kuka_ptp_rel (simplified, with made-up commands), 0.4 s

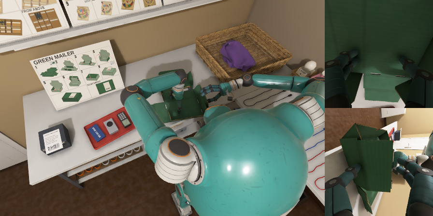R joints 33 71 -48 113 132 -32 -80, 382 -126 103, 16 90 -41, 7 41 91, 84, tips 0 -52 145, 12 49 147, -12 49 147. L joints 84 29 -85 85 79 -75 69, 452 16 18, 1 1 -100, -100 10 -1, 94, tips 0 56 145, 12 -55 146, -12 -55 147. Torso joints 477. Base. Camera -119 346 936, 52 -22 -83, -37 -93 2

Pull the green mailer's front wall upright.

R: PTP_REL {A1 0.32, A2 -0.34, A3 -0.25, A4 -0.15, A5 -0.36, A6 0.13, A7 0.33}
R: GRIP(80.4)
L: GRIP(79.2)
L: SET_thumb({thumb_x 0.0, thumb_y -1.0, thumb_z -0.3})
L: SET_index({index_x 0.0, index_y 1.5, index_z -0.7})
